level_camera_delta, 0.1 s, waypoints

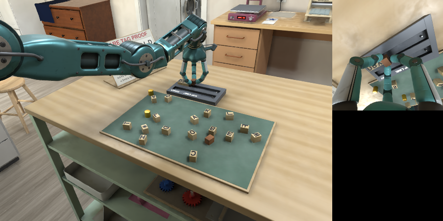R 88 441 885, 0 100 0, -8 0 -100, 23, tips 0 -22 152, 14 8 150, -18 10 152. Base. Camera 494, -3 55 83, 100 6 0

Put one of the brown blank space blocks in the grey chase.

R500506500500498500486t500503499i500500500m504496498 B500500500
